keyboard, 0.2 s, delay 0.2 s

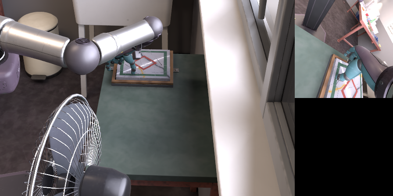R -88 1003 1497, 3 98 20, -98 -2 22, 52, tips 15 1 124, 15 92 125, 6 43 73, -10 41 64, -22 40 57. Base. Camera 1052, 1 60 80, 100 -1 0

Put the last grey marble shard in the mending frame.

> r12 x1
